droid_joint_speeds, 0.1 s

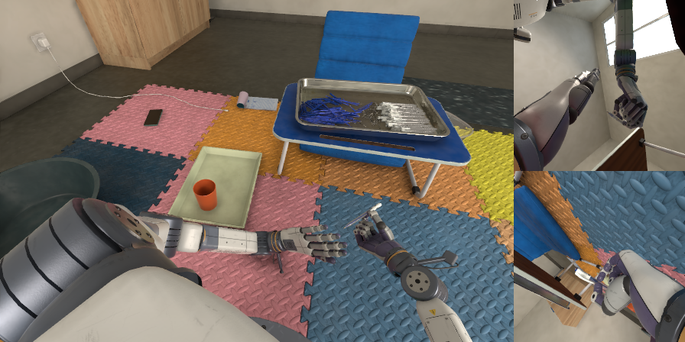R joints 28 15 -50 78 -104 21 -57, 605 89 171, 43 84 33, 28 23 -93, 0, tips 19 36 106, 19 54 108, 6 45 62, -10 43 56, -22 42 51. L joints 16 35 -58 67 19 76 -38, 498 127 148, 88 -43 21, 45 58 -68, 30, tips 55 -104 74, 27 -144 97, 4 -154 102, -18 -145 97, -40 -123 85. Torso joints 23. Base. Head 42 46. Camera 108 52 737, 52 47 -72, 67 -74 0

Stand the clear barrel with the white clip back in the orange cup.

[-0.01, 0.01, 0.00, 0.01, -0.01, 0.00, 0.00, 1.00, 0.000, 0.000, 0.000, 0.000, 0.000, 0.000, 0.000, 0.000, 0.000, 0.000, 0.000, 0.000, 0.000, 0.000, 0.000, -0.02, 0.02, 0.00, 0.01, 0.00, 0.01, -0.01, 0.69, 0.000, 0.000, 0.000, 0.000, 0.000, 0.000, 0.000, 0.000, 0.000, 0.000, 0.000, 0.000, 0.000, 0.000, 0.000, -0.004, 0.001, -0.001, -0.01, 0.00, 0.00]
